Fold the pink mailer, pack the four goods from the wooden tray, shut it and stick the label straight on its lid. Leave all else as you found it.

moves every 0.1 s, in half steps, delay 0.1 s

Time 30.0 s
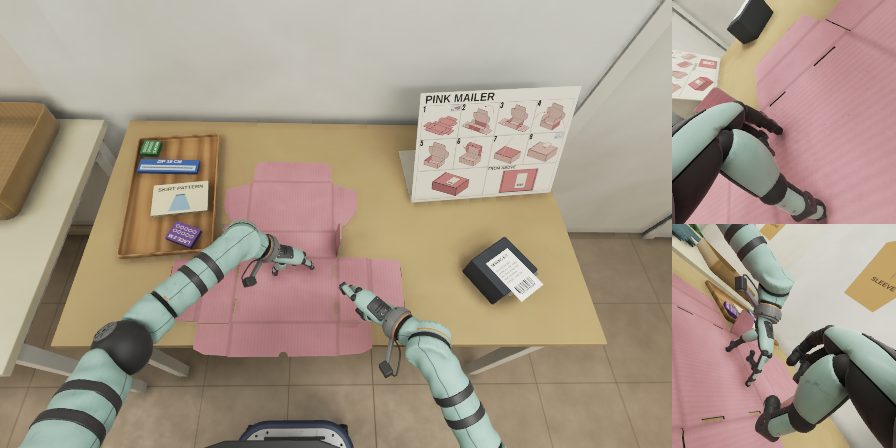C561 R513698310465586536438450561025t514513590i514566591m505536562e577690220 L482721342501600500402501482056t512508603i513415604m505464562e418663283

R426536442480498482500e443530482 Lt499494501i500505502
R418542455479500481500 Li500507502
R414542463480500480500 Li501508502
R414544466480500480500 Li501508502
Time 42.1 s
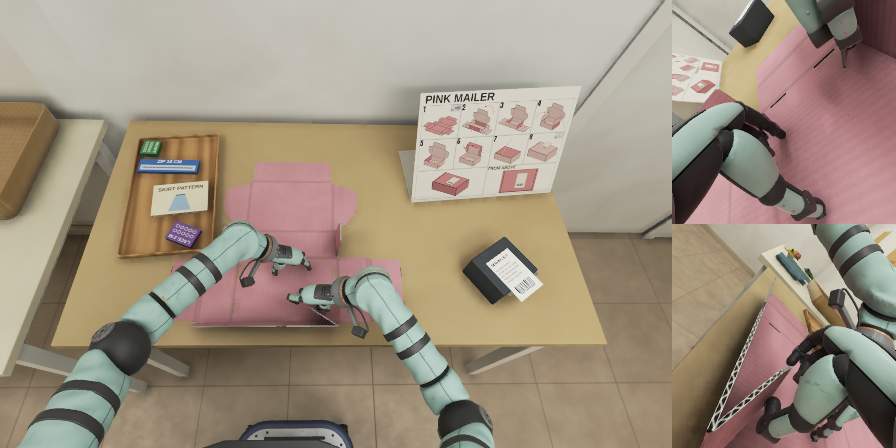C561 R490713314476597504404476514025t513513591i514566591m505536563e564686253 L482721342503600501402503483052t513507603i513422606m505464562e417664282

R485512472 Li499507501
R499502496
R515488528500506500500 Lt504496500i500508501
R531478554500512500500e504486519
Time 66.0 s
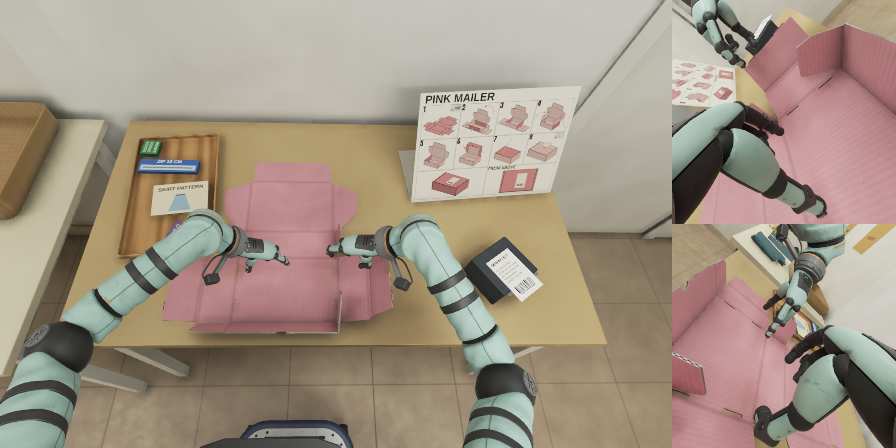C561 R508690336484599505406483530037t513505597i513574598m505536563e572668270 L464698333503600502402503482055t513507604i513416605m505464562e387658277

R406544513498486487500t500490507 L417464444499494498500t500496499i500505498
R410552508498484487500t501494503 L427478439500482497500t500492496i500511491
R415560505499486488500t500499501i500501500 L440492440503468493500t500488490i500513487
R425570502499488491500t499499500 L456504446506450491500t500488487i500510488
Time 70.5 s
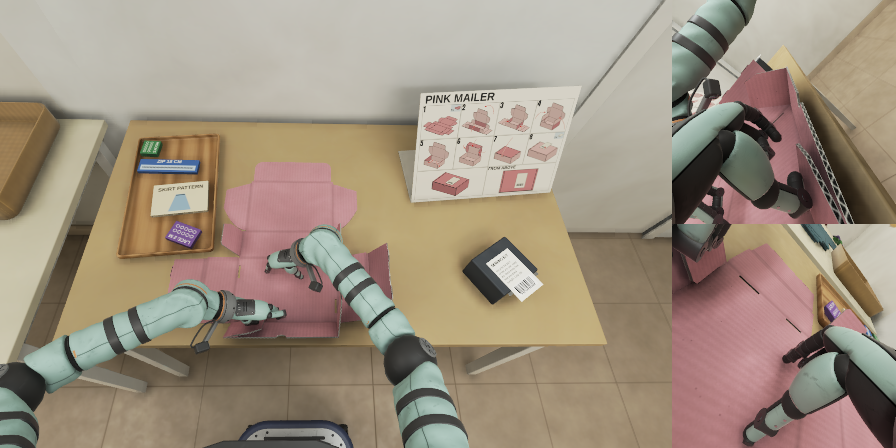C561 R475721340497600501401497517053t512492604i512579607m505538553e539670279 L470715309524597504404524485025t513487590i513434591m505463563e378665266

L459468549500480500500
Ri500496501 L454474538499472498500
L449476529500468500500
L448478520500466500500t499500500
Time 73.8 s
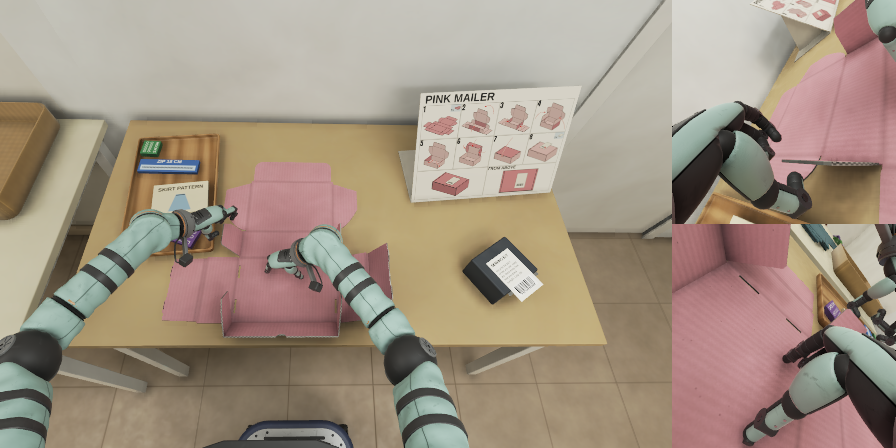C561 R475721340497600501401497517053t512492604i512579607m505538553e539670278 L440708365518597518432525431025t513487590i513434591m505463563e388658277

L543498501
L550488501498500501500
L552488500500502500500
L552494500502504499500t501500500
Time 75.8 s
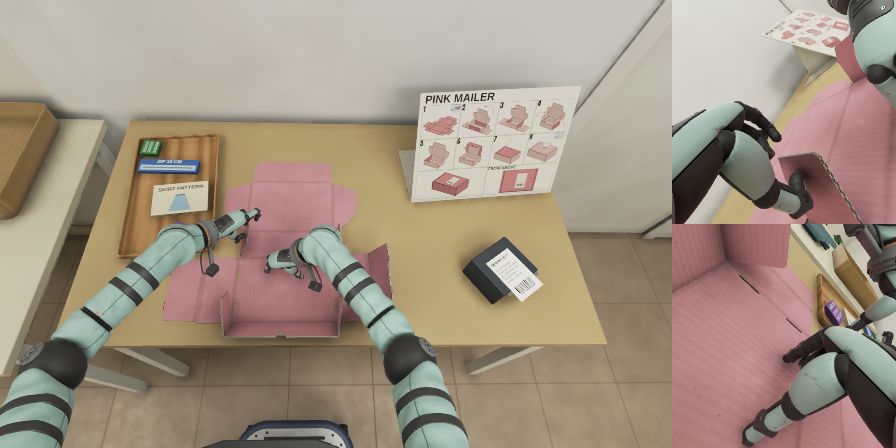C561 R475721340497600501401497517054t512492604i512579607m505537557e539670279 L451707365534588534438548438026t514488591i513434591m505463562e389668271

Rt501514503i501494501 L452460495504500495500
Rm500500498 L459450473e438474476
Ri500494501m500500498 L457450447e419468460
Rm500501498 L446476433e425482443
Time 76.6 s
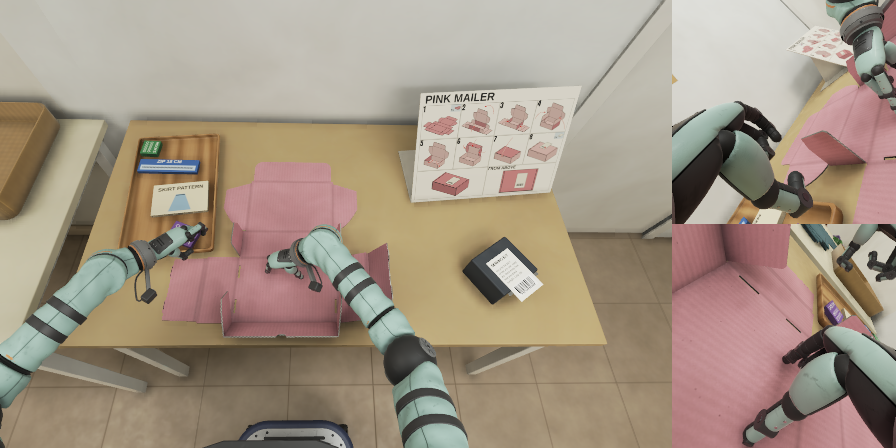C561 R475721340497600501401497516053t512492604i512578607m505538553e539670278 L425698345537585538440553440025t514487590i513434591m505463562e363664248

Ri501496501 L443534445495500504500e476510439
L458534462487500512500e476484473
Rt501511503 L475534479478500521500
L483534487476500525500
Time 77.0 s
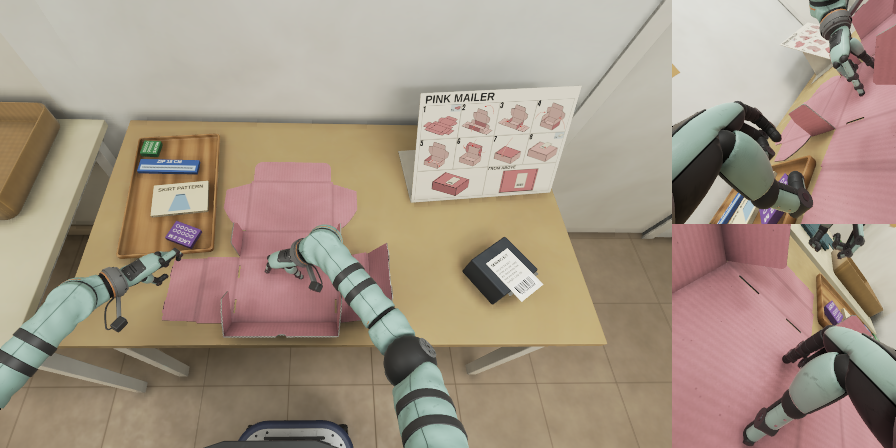C561 R475721340497600501401497517053t512492604i512578607m505538553e539670279 L413706334531589532437545436025t514487590i513434591m505463562e358661242

L486536491474500526500
L485540493473500524500
L486538495476500522500
L492520496486500515500
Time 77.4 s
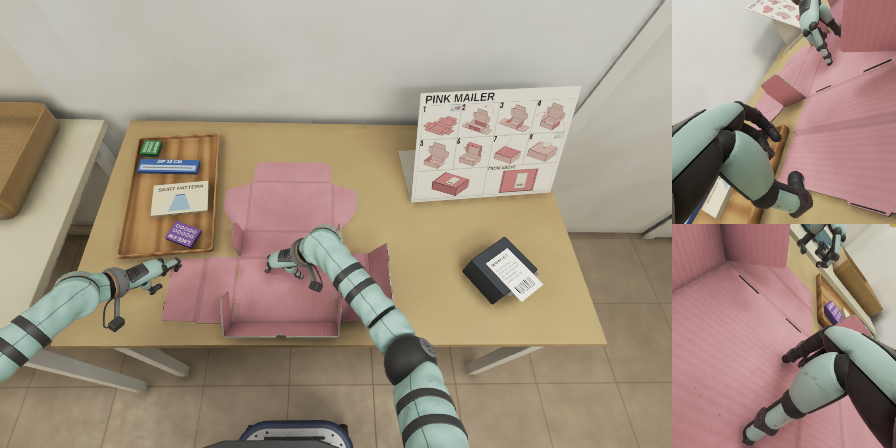C561 R475721340497600501401497517053t512492604i513579607m505538553e539670279 L409715332514598514431520430025t514487590i513434591m505463562e358654249

L499504498495500506500
Rt501510502i500497500
hold
hold
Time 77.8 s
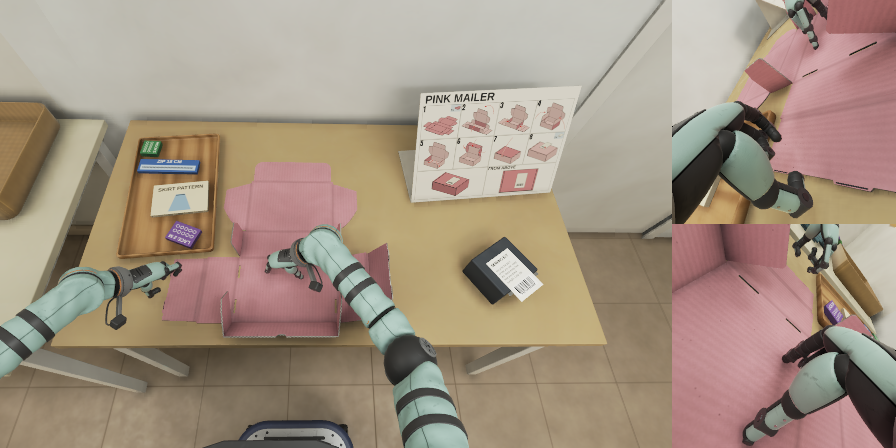C561 R475721340497600501401497517054t512492604i513578607m505538553e539670279 L408717331509599510431514429025t514487590i513434591m505463562e358654250

Rt501509502i500499500
Rt501507502i500502500m500500501 L503496500
Rt501506502i500503500m500499502
Rt501505501i500504499m500499503
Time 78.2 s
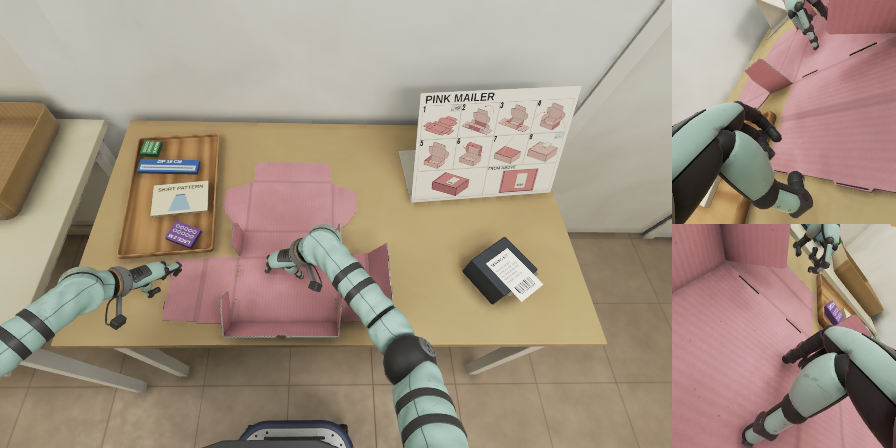C561 R475721340497600501401497517054t512492604i512579607m505538554e539670279 L408716331509599510430514429025t514487590i513434591m505463562e358654250

Rt501504501i500504499m500499503
Rt501507502i500499500m500500503
Rt501506502i500501500m500500501
Rt501504501i500502499m500500501 L503510500
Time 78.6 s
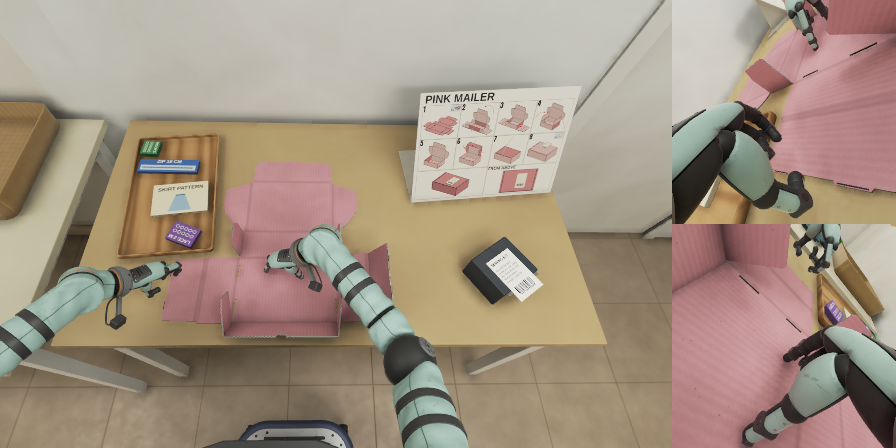C561 R475721340497600501401497517054t512492604i512581606m505537557e539670279 L408716331509599510430514429025t514487590i513434591m505463562e358654250

Rt501503501m500500501 L504530499
Rt501506501i501500500 L504534499
Rt501510503i501497501m500500499 L503522500
Rt501513503i501494501m500500498 L506510501
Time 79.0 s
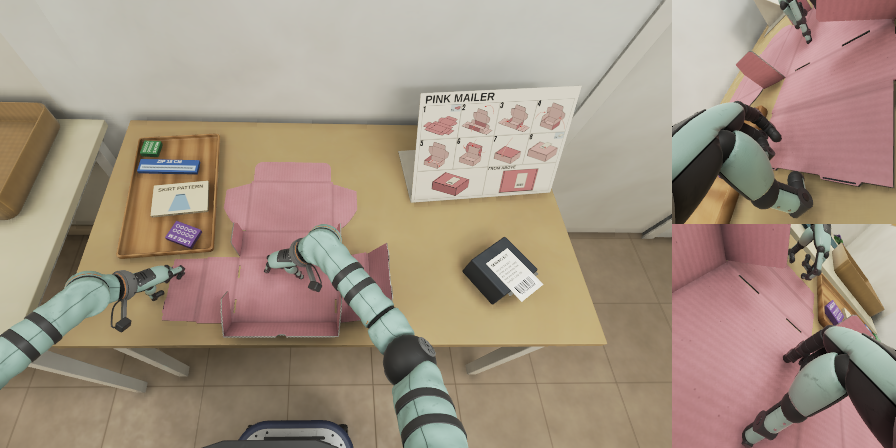C561 R475721340498600501401498517055t512491604i513580607m505537558e539670279 L408723331510599510430514429025t514487590i513434591m505463562e360657250

Rt501510503i500497501m500500497 L504506499
Rt501508502i500499500 L506504501
Rt501507502 L510502500
Rt501509502i500497501 L516500501
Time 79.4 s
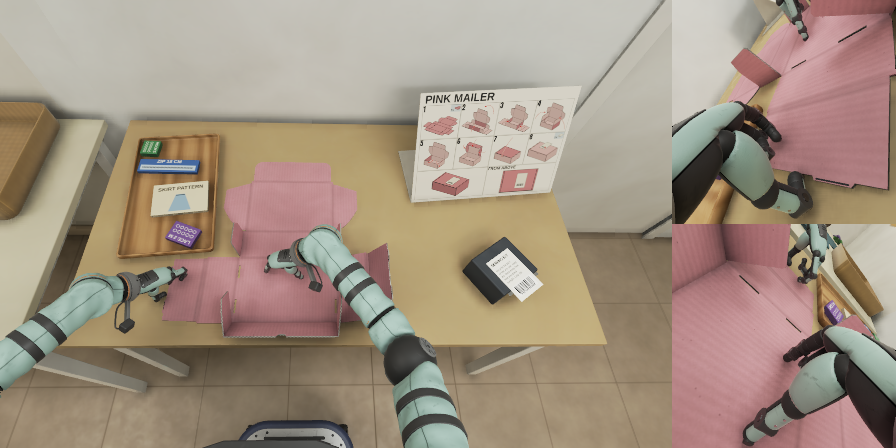C561 R475721340497600501401497517054t512492604i512581606m505537555e539670279 L409724331509599510430514429026t513487590i513434591m505463562e360658250

Rt501508502 L518500502t501500500
Rt501507502i500499501 L518498502
Ri501499500 Lt504498500
Rt501511503i501496501
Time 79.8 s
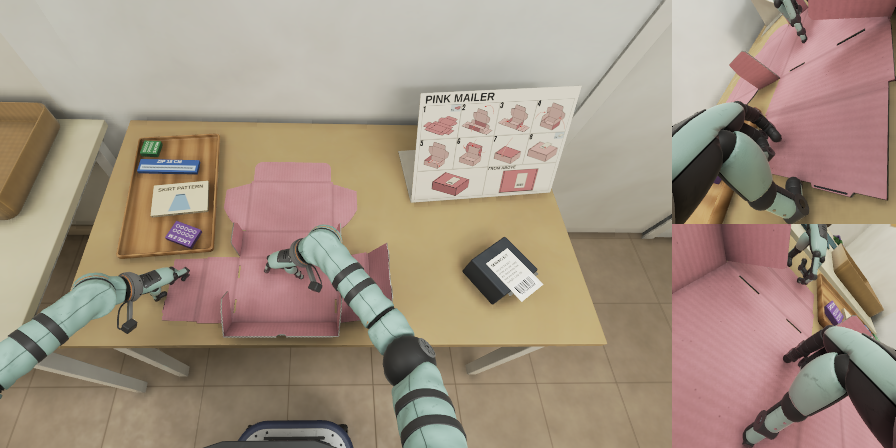C561 R475721340497600501401497517055t511491604i512579607m505537555e539670279 L411724331509599510430513430028t510489591i513434591m505463562e361658251

Rt502514503i501494501m500501499 Lt506497499
Rt502515503i501494501 L508498501t506496499
Ri501493501m500501498 L508494501t507496499
Rt502513503i501494501 L510488503
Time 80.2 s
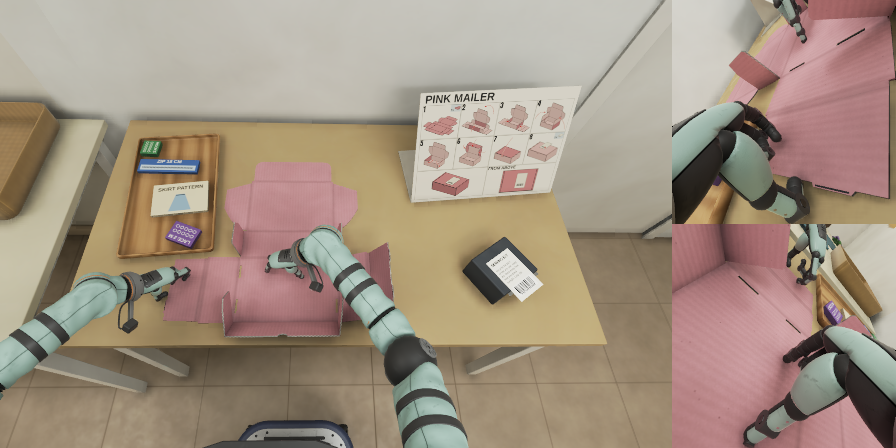C561 R475721340497600501401497517055t511491604i512579607m505538554e540670278 L411723331509599510430513430028t511489591i513434591m505463562e361658251

Rt502512503i501496501 L511482502t507495498
Rt502509502i501499500 L513480501t507495498
Rt502507502i501501500m500499501 L513478501t508494497
Rt502512503i501497501m500499502 L514474502
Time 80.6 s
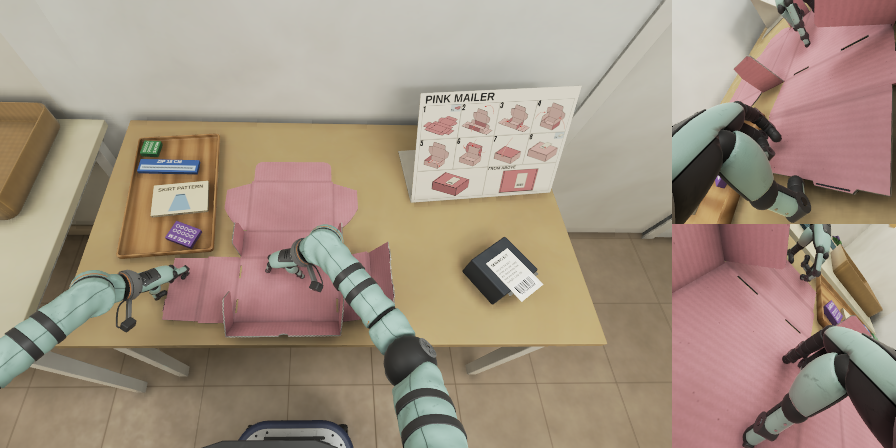C561 R475721340497600501401497517055t511490603i512578607m505538553e540670278 L411720331509599510430513430027t512488591i513434591m505463562e359656251

Rt502516504i501494501m500500501 L517472503
Rt502512503i501498500 L520472503t507495497
Rt502517504i501493501 L521476502
Ri501492501m500500499 L522480504
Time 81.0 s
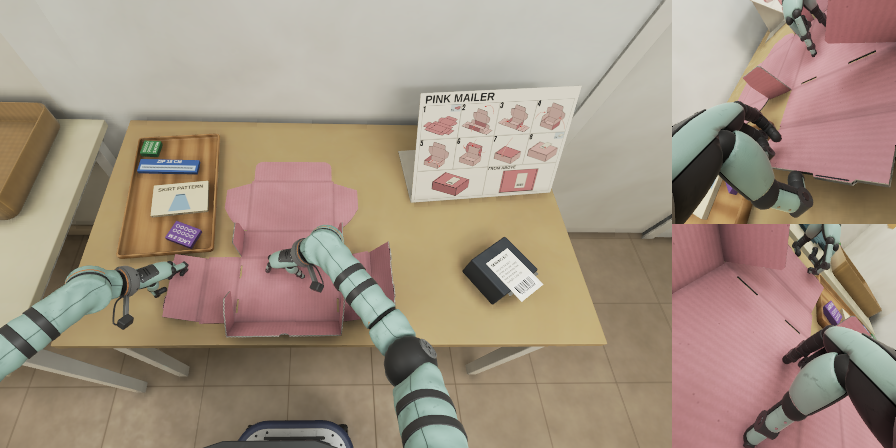C561 R475721340496600501401496517055t510491603i512578607m505538554e540670278 L413714331509599510430513430024t514486590i513434591m505463562e358653251

Rt502515503i501494501 L524480502
Rt502512503i501496501 L525482504t505498499
Rt502511503i501497501 L525486504
Rt503511503i501498501 L526488501t503500500
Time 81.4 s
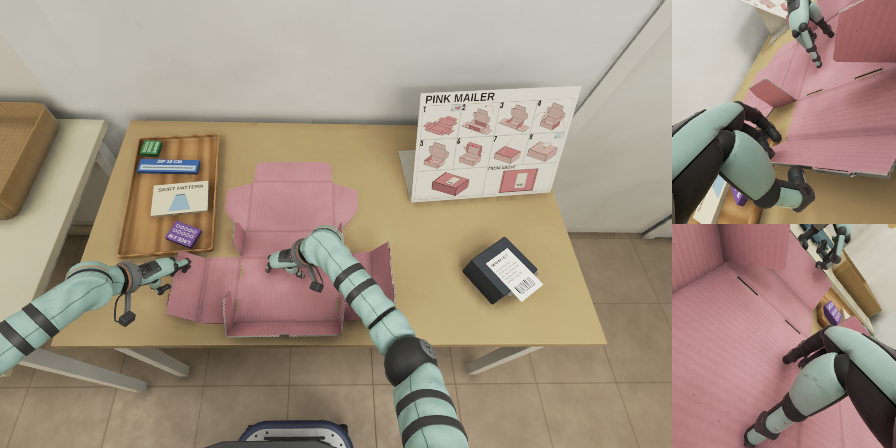C561 R475721340497600501401497517054t510491604i512578607m505538553e540670278 L416709331509599510430513430023t517484589i513434591m505463562e358651252

Rt503513503i502496501 L526488501t502501500
Rt502514503i501495501 L508496501t501502501
Rt502514503i501494501 L481508501t500502501
L466524500502498499500t500502501
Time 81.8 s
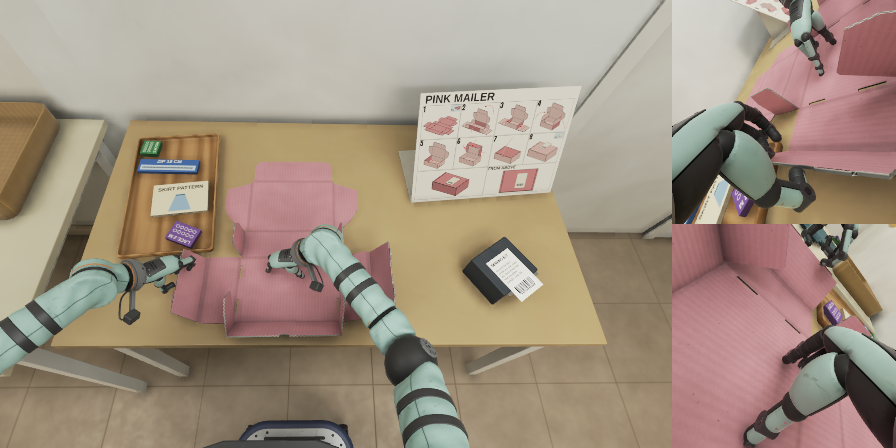C561 R475721340497600501401497517054t510491604i512578607m505538553e540670278 L417709331509599510430513430024t517485590i513434591m505463562e358651252

Rt502514503 L466538500503500498500t497502501
Ri501495501 L470550499504500495500t496501501
Rt502510503i501498501 L473554500505500494500
Rt502508502i501501500 L483540500505500496500
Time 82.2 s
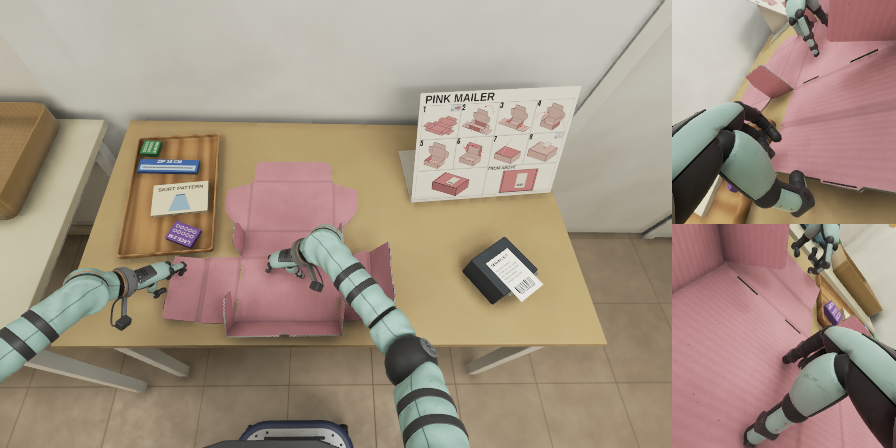C561 R475721340497600501401497517054t510491604i512578607m505538553e540670278 L410719331513598512431518430026t514487591i513434591m505463562e359657249

Rt502509502i501500500m500500501 L493516500
Rt502513503i501496501
Ri501495501 L500500500
Rt502511503i501497501m500500499
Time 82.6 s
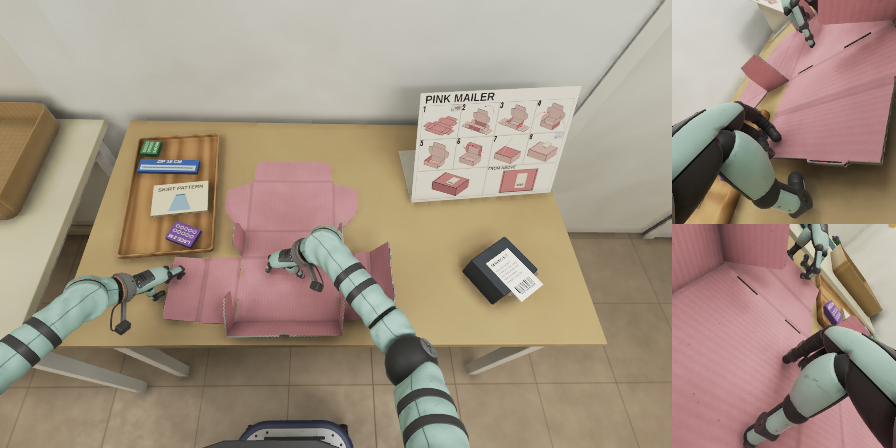C561 R475721340497600501401497517054t510491604i512578607m505538554e540670278 L409722331513598514431519430026t513487591i513434591m505463562e359658248

Rt502509502i501500500
Rt502507502i501502500m500500501
Rt502511503i501498501 L506502501500498500500
Rt502513503i501497500m500500501 L512506499502498499500
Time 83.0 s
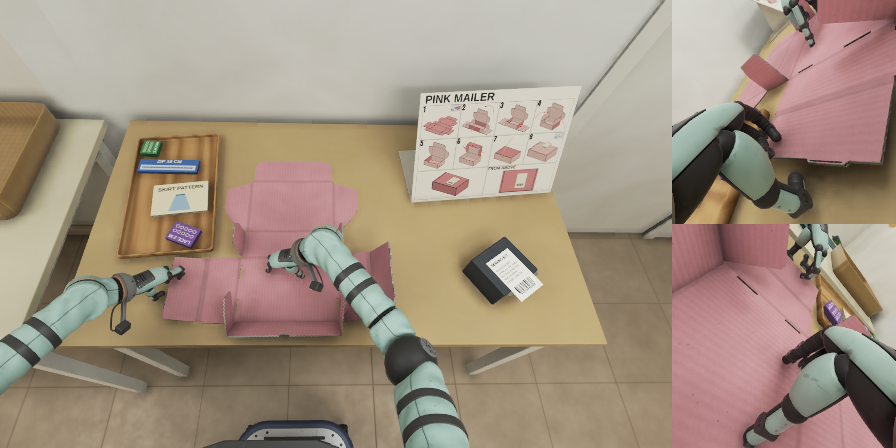C561 R475721340497600501401497517054t510491603i512578607m505537554e540670278 L409722331513598514431519430026t513487591i513434591m505463562e359658248

Ri501496501 L518506497503498498500
Rt502515503i501495501m500500499 L522502499
L524490500500504497500i500501500
Ri501494501m500500499 L530470501504510495500t500497499i500503499m500500499
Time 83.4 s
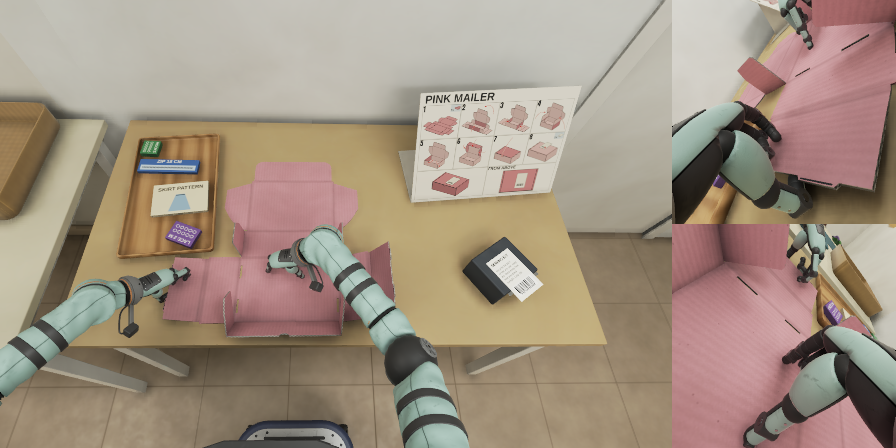C561 R475721340497600501401497517054t510491603i512578607m505538554e540670278 L413722331515598515431521430025t513487591i513434591m505463562e360660248

Rt502512503i501498500 L529458499505514494500t500494499i501506499m500500497
Rt502509503i501500500 L521456495507518493500t501491498i501509498
Rt502507502i501502500m500500501 L515458494507522490500t501493499i501506499m500500497
Rt502506502i501502500m500500502 L515458494509526489500t501494499i501504499m500500497
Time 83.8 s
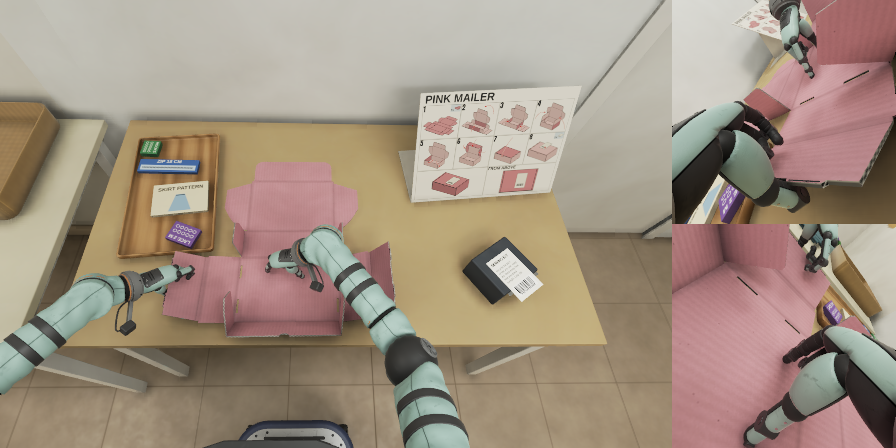C561 R475721340496600501401496517054t510491604i512579607m505537553e540670278 L418713330523596518424529442015t513480589i514443590m505463559e359659247

Rt502507502i501501500 L518458494507528490500t501498500i499500500
Rt502511503i501497501 L523456494504528492500t501498500i500501500m500500497
Rt502514503i501494501m500500499 L524456495501526494500t500500499i500499501
L524458495499526498500t500499499i500501500m500500498e504482526
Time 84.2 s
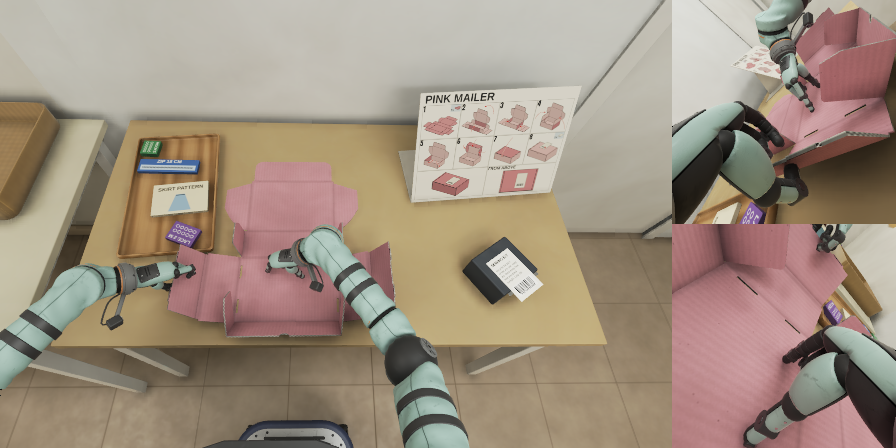C561 R475721340497600501401496517054t511491604i512578607m505537555e540670278 L423704328532593516416536460012t514478590i515443590m505463556e360659249

Rm500500498 L526462496498528504500t500500499i500499500m500500498
L529466496497528510500t500499499i500501499m500500498
L530470498495526511500t500501500i500499500m500500498
L532472499497524512500t500499500i500501500m500499498
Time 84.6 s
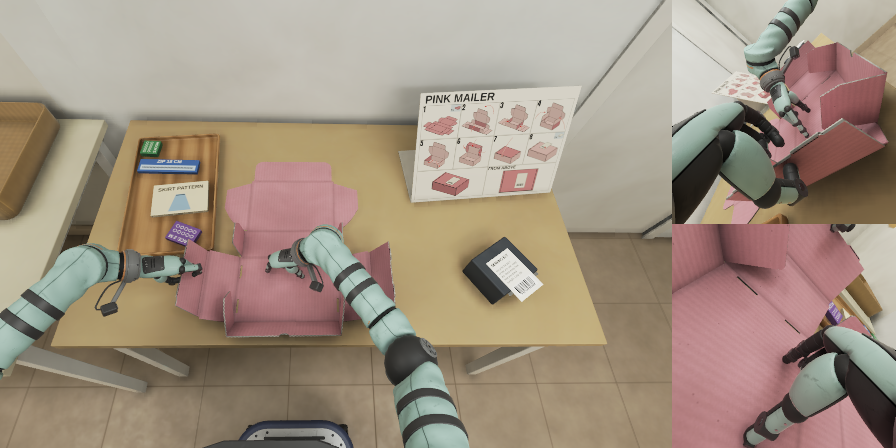C561 R475721340497600501401497517054t510491604i512578607m505537553e540670278 L429696327529595508407530478013t514478589i515443589m505463554e362654257

L532476499498518514500t501500500i500499500
L530480501498508514500t500498500i500501500
Rt502510502i501498500 L530482501496502515500
Rt502508502i501501500 L527486500495500521500t501491498i501507499
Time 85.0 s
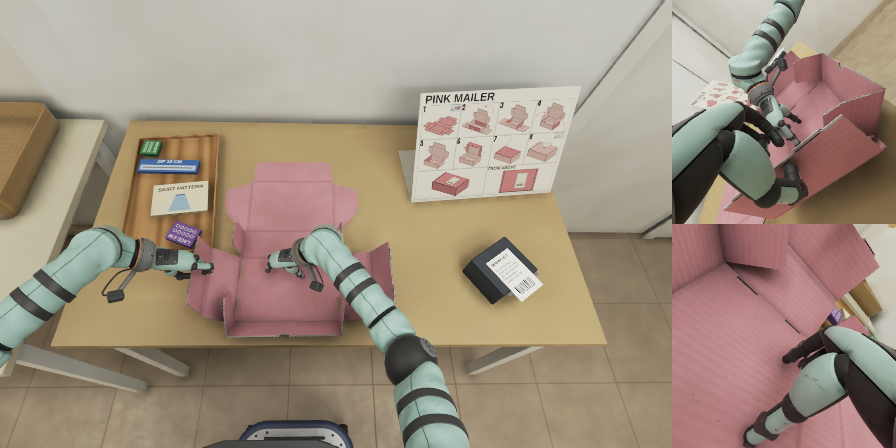C561 R475721340497600501401497517054t510491604i512579607m505537553e540670278 L435692327519598504403520485012t514478590i515444589m505462552e365649264

Rt502506502i500502500m500500502 L527488500496500522500i501507499
Rt502505502i500503500m500500503 L528490502497500517500t501492498i501506499
Ri500504499m500499504 L533490501498500511500t501494498i501504499
Rt502506502i501503500m500499503 L542492500498500511500t501495499i501504500
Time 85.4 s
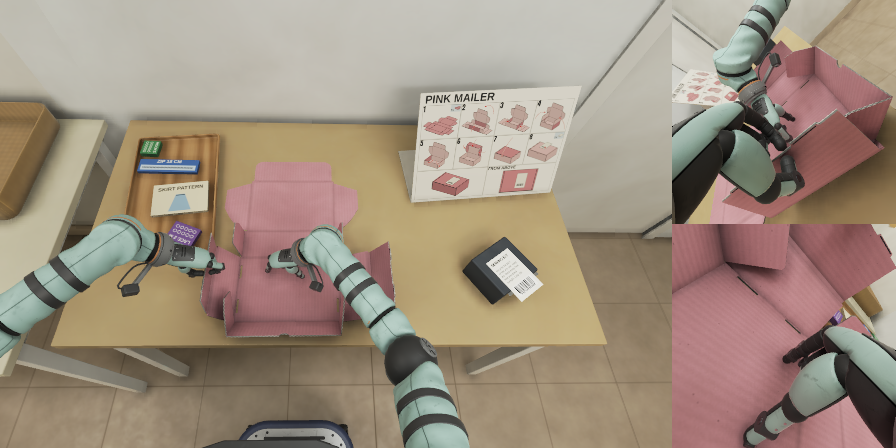C561 R475721340497600501401497517054t510491604i512579607m505537556e540670278 L441690327506600501401506485000t515470588i516451588m505462552e369645270

Rt502510503i501498501 L547496500496500515500t501496499
Rt502512503i501495501m500501499 L548500502497500520500t501496499i500504500
Rt502514503i501494501m500500498 L546508502496500522500
Rt502514503i501493501m500500497 L538518502496498525500t500496500i500505499
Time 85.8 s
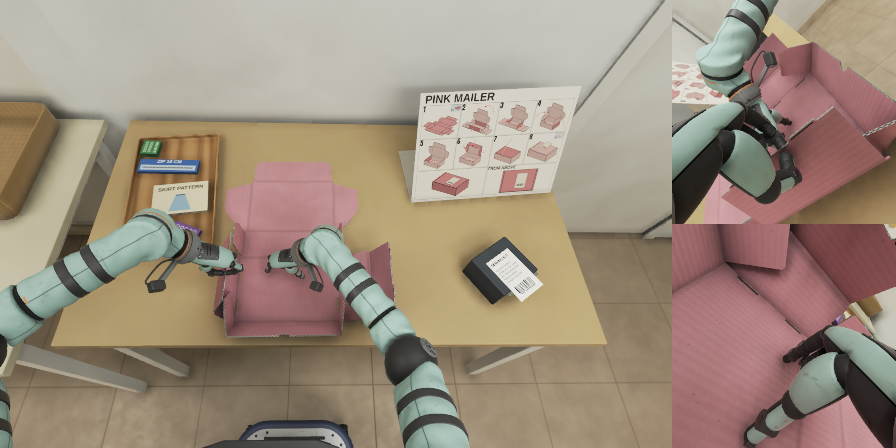C561 R475721340497600501401497517054t510491604i512579607m505537556e540670278 L450691327492600499402492485000t515467588i516453590m505462552e377642278

L526530501495500528500t501495499i501505498
Rm500501498 L514540502495500531500i501506497
Rt503513503i501495501 L505534504498500524500t501494499i501507496
Rt503510503i501498501m500501499 L501516502i502508495
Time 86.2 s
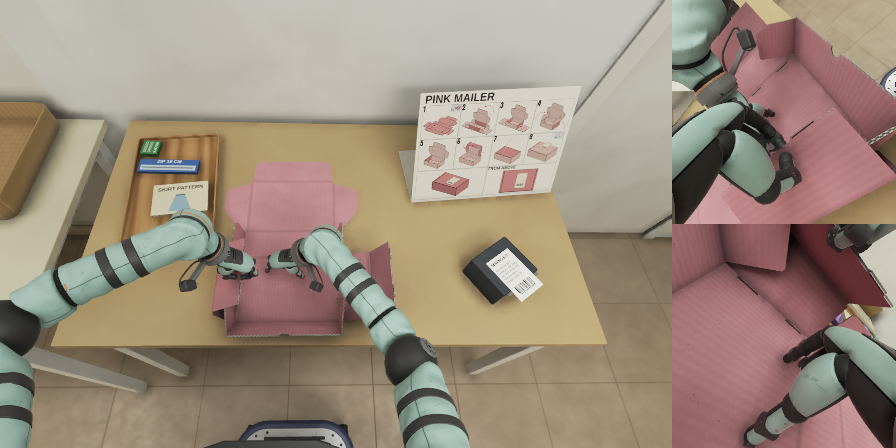C561 R475721340497600501401497517055t510491604i512580606m505537554e539670278 L454698327471596496405471485000t515467588i515452592m505462552e386640284

Rt503507502i501500500 L486498501501500494500
Rm500500501 L464486501502500479500
Rt502511503i501496501 L447480501502500469500
Rt502514503i501494501 L438482500505500466500
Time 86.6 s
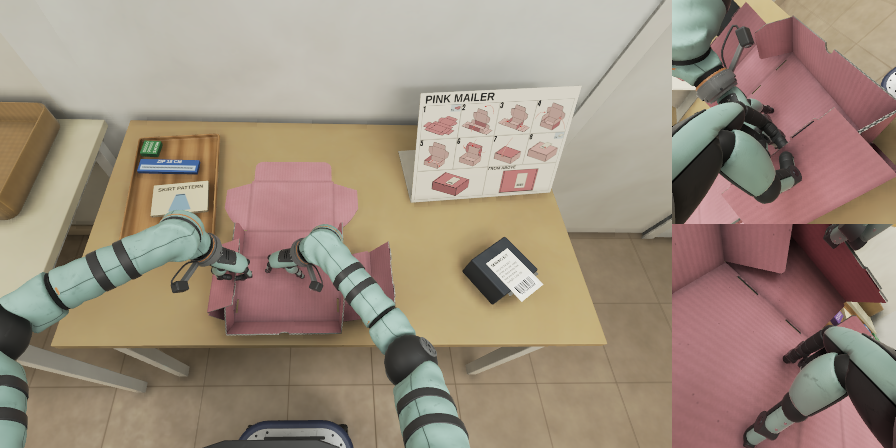C561 R475721340497600501401497517055t510491603i512579607m505538554e539670279 L447696327483598497403483485000t515467588i517452591m505462552e378642279

Rt502515503m500500499 L437490498505500466500
Ri501493501 L436498500505500466500
L436508500504500468500
Rt502513503i501495501 L437516501505500469500t500493497i500508495
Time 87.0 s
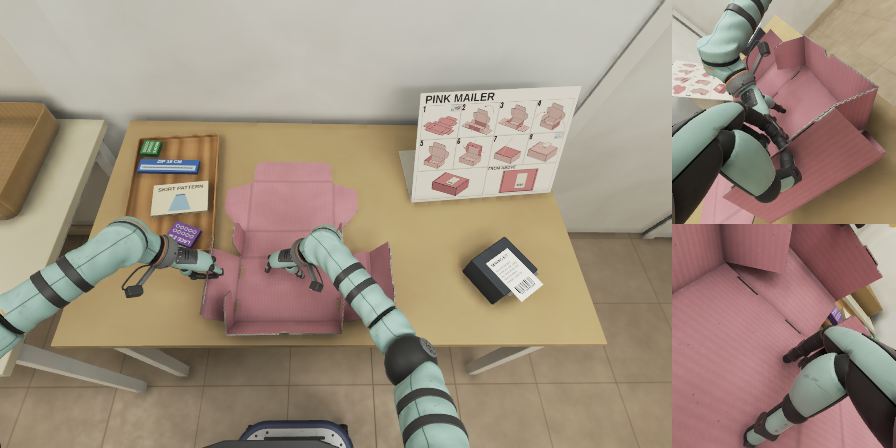C561 R475721340497600501401497517055t510491604i512579606m505538553e540670278 L434695327507600501401507484000t515467589i517454590m505462552e366647267

Rt503510503i501498501 L440524502505500469500
Rt503508502i501500500 L441528500506500471500
Rt503506502i501502500m500500502 L456524500504500478500t501496498i501504498
Rt502510503i501498501m500499502 L478510501502498489500t501500500i500499500
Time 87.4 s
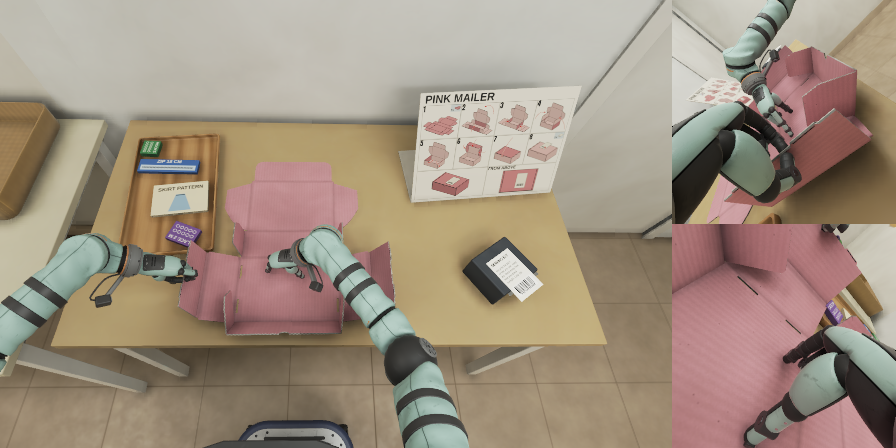C561 R475721340497600501401497517055t510491603i512579607m505538554e540670278 L423701326527596504405527485000t515467589i516455590m505462552e363654258

Rt502515503i501494501 Lt500501500
Rt502516503i501492501m500500499 Lt500502500i500498500
Li500498500
Rt502515503i501493501m500501498
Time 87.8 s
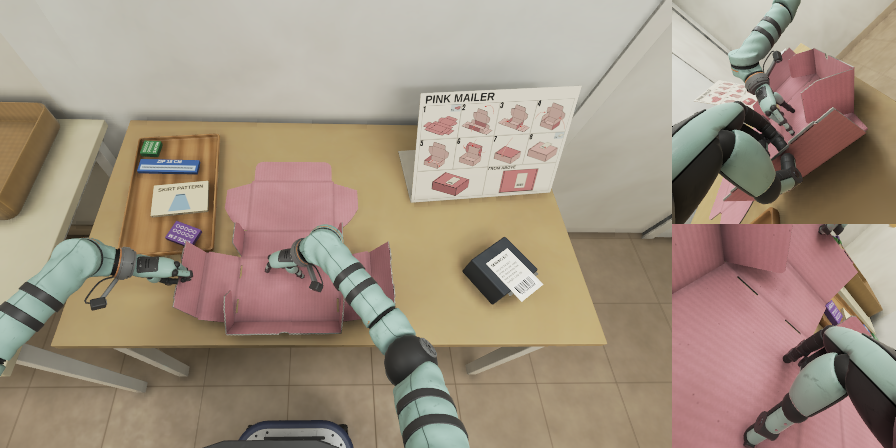C561 R475721340497600501401497517055t510491603i512579606m505537554e540670278 L423701326528596505405529485000t515469590i516453590m505462552e363655257

Rt502511503i501496501
Rt502509502i501499500
Rt502507502i501501500m500500501
Rt502511503i501497501
Rt502510503i501497501 L501496502t500505500i499495501m500500502
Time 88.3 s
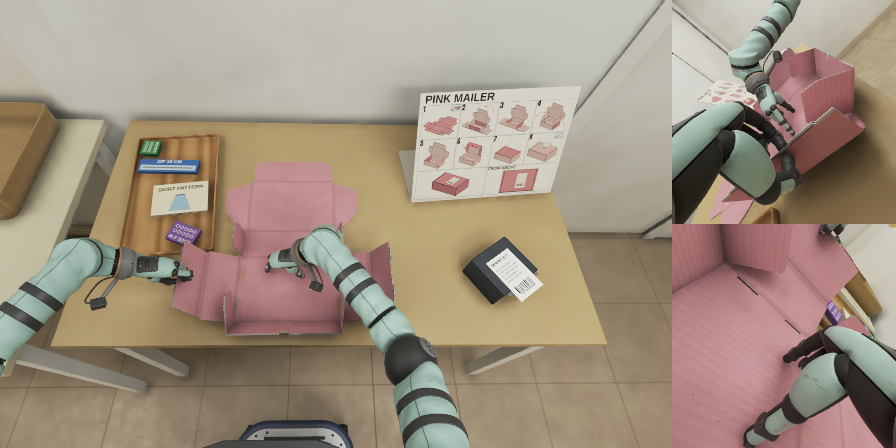C561 R475721340497600501401497517055t510491604i512579607m505538554e540670278 L423701327528596505405529485000t515469590i516452590m505462552e363655257

Rt502508502i501500500 L503490500500500503500t500507500i499494501m500501505
Rt502512503i501496501 L506484501499500506500t500506501i499494501
Rt502514503i501494501 L506482501m500500505
Ri501494501m500500499 L500470500500500503500t499505501i499495501m500500505
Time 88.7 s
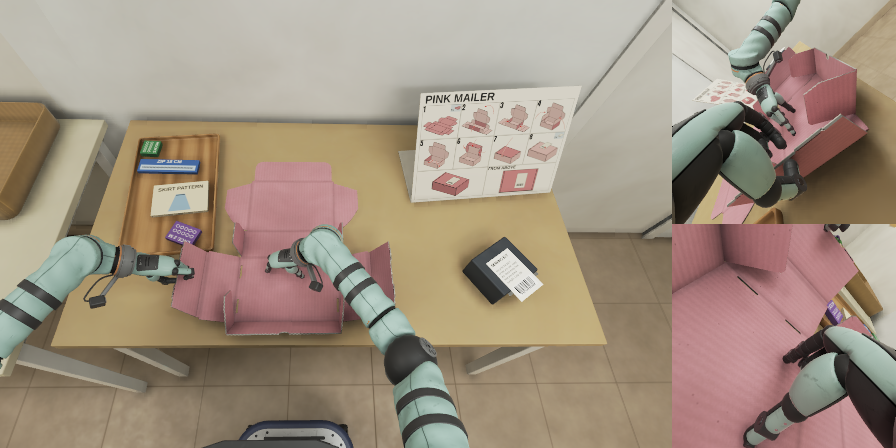C561 R475721340497600501401497517055t510491604i512579607m505538554e540670278 L423698327526597504405526484009t515476590i515445591m505463557e362653258

Rt502515503i501493501 L490448500499502506500t499504500e485460503
L487448499m500500503
L493474500i500499500
Rt502511503i501497501
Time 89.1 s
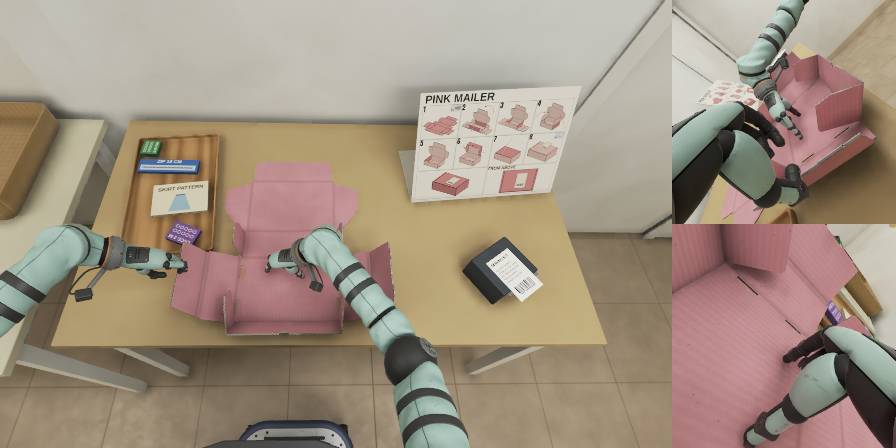C561 R475721340497600501401497517055t510491604i512579606m505538553e539670278 L421690326523597504404524485015t514480590i514442592m505463562e360646258

Rt503508502i501499500
Rt503507502i501501500m500500501
Rt502511503i501497501m500499502
Rt502516503i501493501m500500501
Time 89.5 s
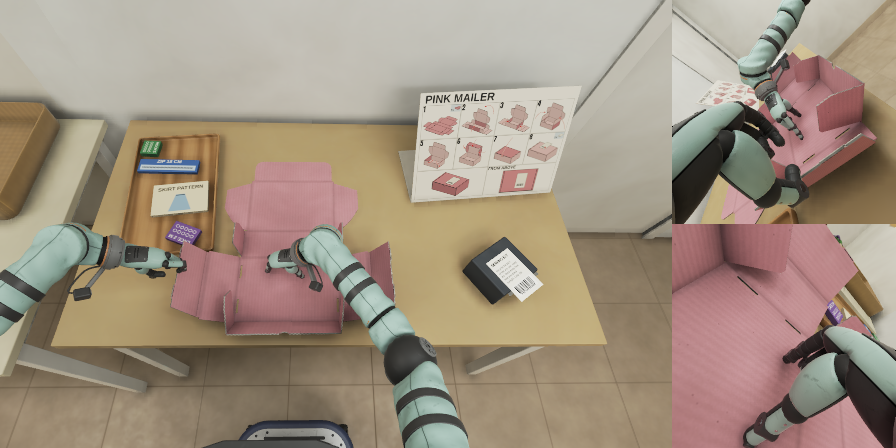C561 R475721340497600501401497517055t510491603i512579607m505538554e539670278 L421690327524597504404524485015t514480590i514442592m505463562e360646258

Rt502513503i501495501 L500500500
Rt502514503i501494501m500500499
hold
Rt502511503i501497501m500500499
Rt502508502i501499500
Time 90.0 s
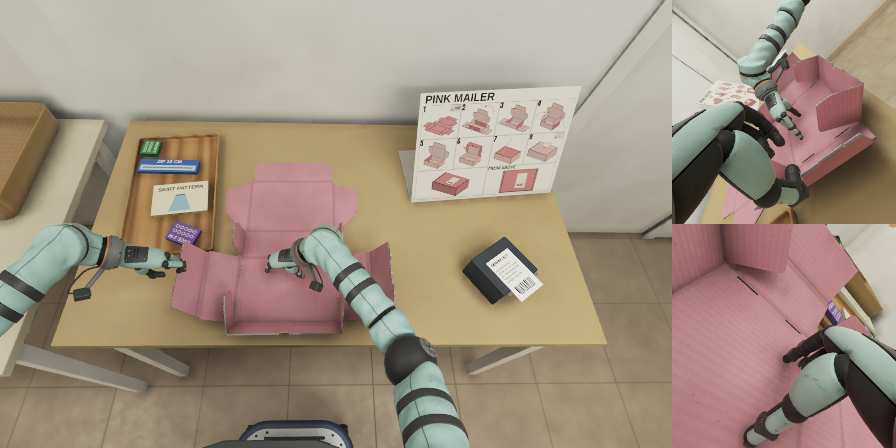C561 R475721340497600501401497517055t510491604i512579607m505537554e539670278 L421690326524597504404524485015t514480590i514442592m505463562e360646258

R504516495m500500501 L505496506
R506502488t502513503i501495501 L521490539
R508484484t503512503i501496501m501500500 L541486574501500502500
R510466483t503507502i500499501m500500499 L555492583513502511500
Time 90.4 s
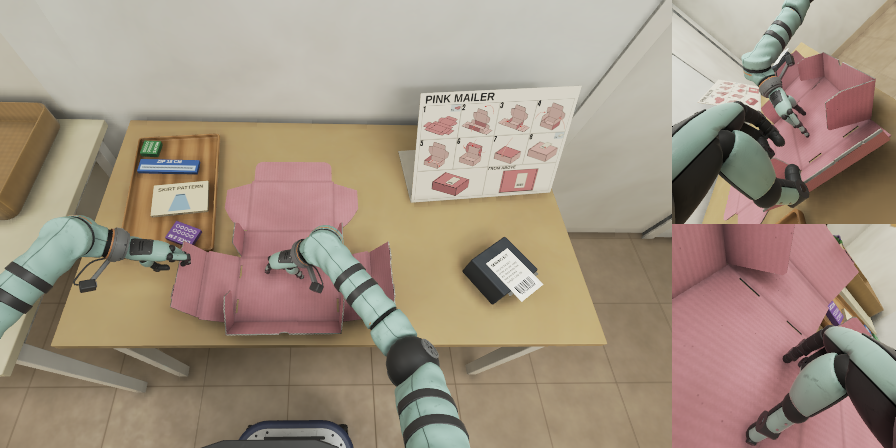C561 R476720339497600501401497517045t511499606i513576607m505537554e542671278 L425689335524597504404524485015t514480590i514442592m505463562e366647266

R510456480t502494499i500509498m500500505 L563500578524506520500
R508452480 L567506575529508523500
R506462484m500500505 L554508557525506521500
R503482490m500500505 L527504527
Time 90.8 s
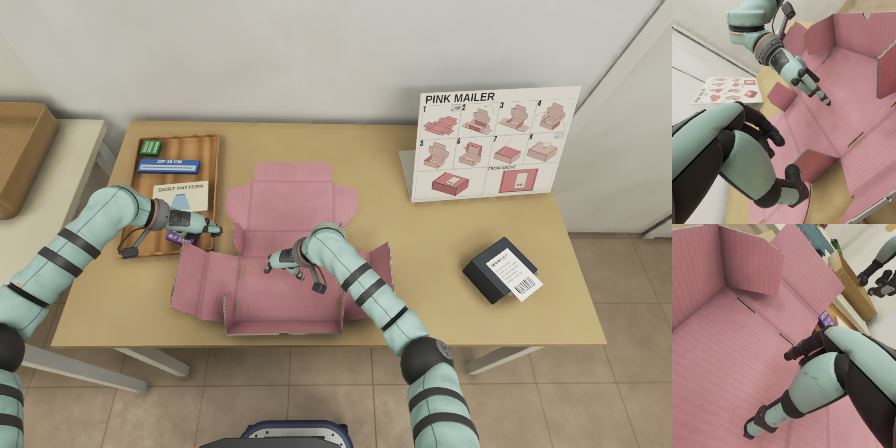C561 R477711336497600501401496517054t513494605i513585605m505537559e548671277 L437691352510598520401511494015t514480590i514442592m505463562e380647278

hold
R499498498500498500500 L499498498503500500500
hold
hold
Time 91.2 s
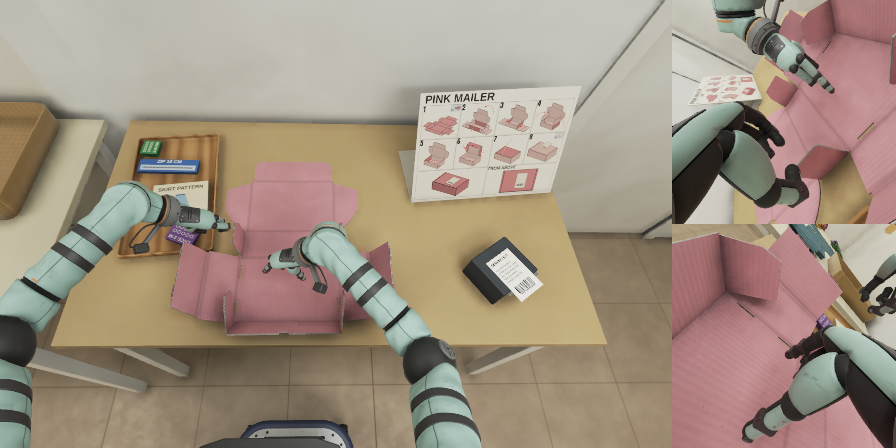C561 R477711335497600501401496516055t513493604i513585605m505537562e548670277 L438691353509597522401510494015t514480590i514441592m505463562e381647279

R502492496 L505498504504500502500
R503486493 L513500515506502505500
R505474489 L535506539514504512500
R508466487 L551512557523506518500
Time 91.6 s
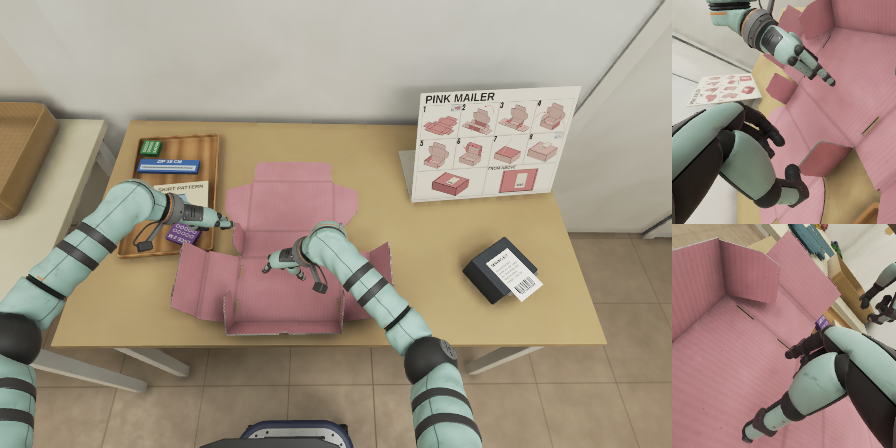C561 R477708334497600501401496516055t513493604i513585605m505537562e549670277 L441692358505596527400506496015t514480590i514441592m505463562e386647282

R507476490 L538508539518504514500
L517500513
hold
R498496497
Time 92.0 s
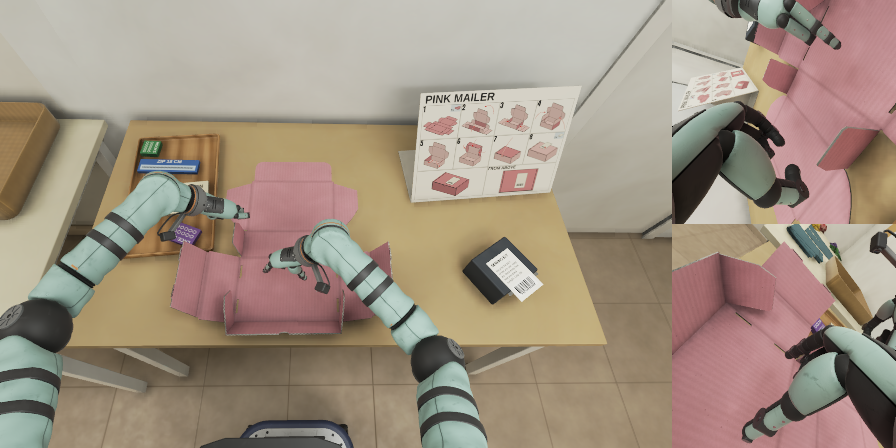C561 R478705333496600501401496516055t513493604i513585605m505537562e551670277 L446693364499594534400500498015t514480590i514441592m505463562e392647285

L498498497500500500500
L500498497
R503496498
R505496496
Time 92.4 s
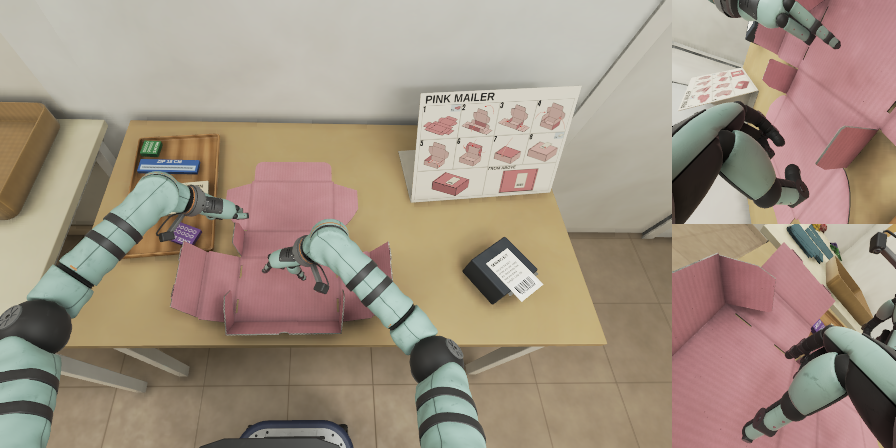C561 R478705333496600501401496516055t513493604i513585605m505537562e551669278 L446693364499594534400500498015t514480590i514441592m505463562e392647285

hold
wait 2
Lt500501501i500499501m500500501
Lt501505507i499493508m500500510
Lt501516513i501481513m499492527
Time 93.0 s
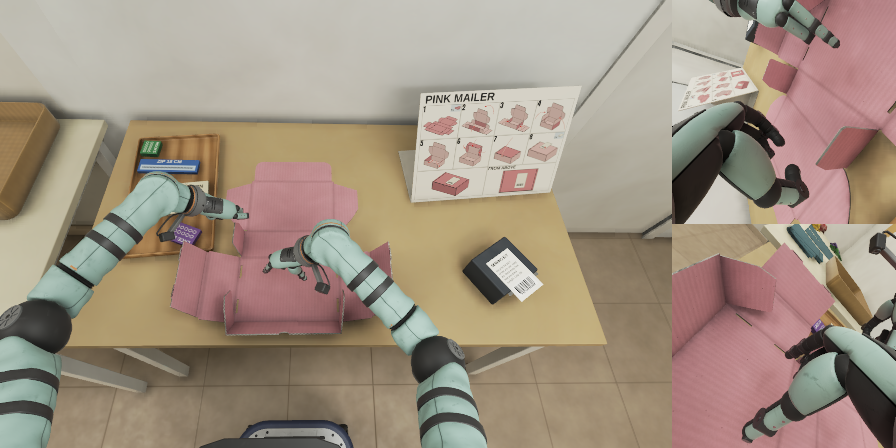C561 R478705333496600501401496516055t513493604i513585605m505537562e551669277 L446693364499594534400500498016t514480591i514441593m505463563e392647285

Lt499525512i502476511m498468539
Lt499525506i504480504m499450531
Lt498516500m499456515
Li502496499m500478502
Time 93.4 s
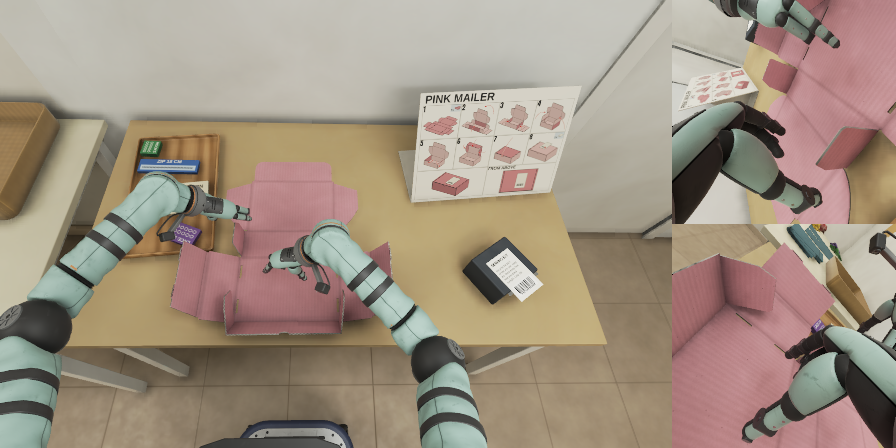C561 R478705333496600501401496516055t513493604i513585605m505537562e551669277 L446693364499594534400500498074t514507604i516414605m503426605e392647285

Li501497499m500491499
hold
Lm500497500
hold
